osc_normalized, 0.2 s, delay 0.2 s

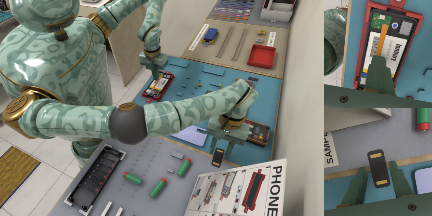R 651 -196 35, -10 -33 -94, -96 27 1, 36. L 381 135 49, 1 0 -100, 96 -29 1, 0. Base. Camera 560 -485 610, -17 61 -77, 98 16 -9

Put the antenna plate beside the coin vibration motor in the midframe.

[-0.002, -0.012, -0.029, 0.000, 0.000, 0.000, 0.35, 0.000, 0.000, 0.000, 0.000, 0.000, 0.000, 1.00, 0.000, 0.000, 0.000]
